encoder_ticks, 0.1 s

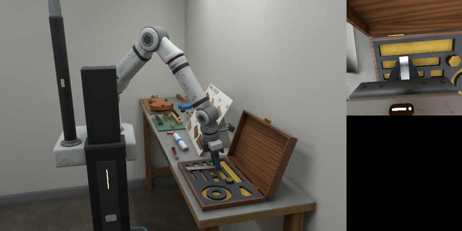R joints 130 41 105 18 27 -58, -278 -449 31, 1 -20 -98, -100 -5 0, 23. Torso joints 551. Base. Camera -1338 -75 582, 94 -17 -29, -18 -98 -1
3527,2517,3243,2248,2350,1390,23,551,0,0,2048

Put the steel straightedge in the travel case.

3534,2519,3250,2296,2338,1340,1,551,0,0,2048
